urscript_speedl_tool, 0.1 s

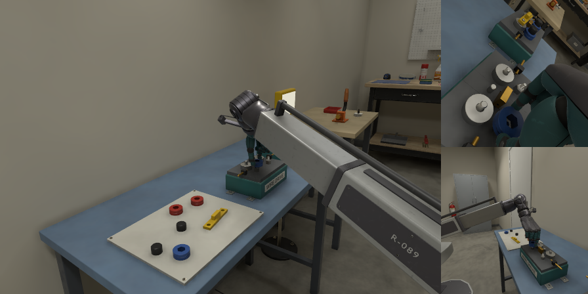R 112 346 928, 0 100 0, 55 0 84, 15, tips 15 22 121, 15 71 123, 7 33 70, -8 29 64, -17 31 57. Base. Camera 1255, -1 31 95, 100 2 0

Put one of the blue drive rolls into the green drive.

speedl(in_tool([-0.004, -0.005, 0.024, 0.00, 0.00, 0.00]), a=5)
rq_move(254)
set_thumb([0.000, 0.000, 0.000])
set_index([0.000, 0.000, 0.000])
set_middle([0.000, 0.000, 0.000])
set_ring([0.000, 0.000, 0.000])
set_little([0.000, 0.000, 0.000])
set_base([0.000, 0.000, 0.00])
